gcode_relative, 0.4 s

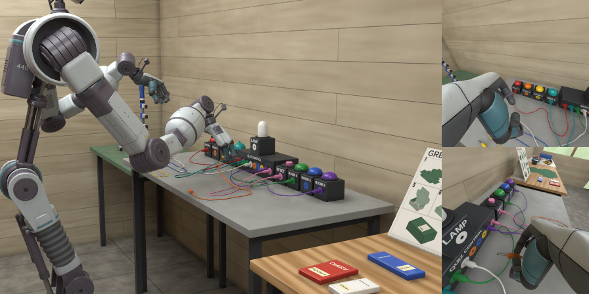R 744 2 84, 34 19 -92, -3 -98 -21, 0, tips 24 44 133, 28 70 136, 8 55 79. L 586 343 302, 31 -35 -89, -76 -65 -1, 10, tips 25 -37 133, 26 -80 135, 9 -55 93. Base. Camera -354 -2067 553, 45 88 -17, 89 -46 -1

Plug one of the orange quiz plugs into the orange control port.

T1 G91 G1 X44.3 Y11.8 Z-32.5 A0.7 B0.3 C-4.9 S0.0
T2 G91 G1 X0.0 Y0.0 Z0.0 A0.0 B0.0 C0.0 S9.9
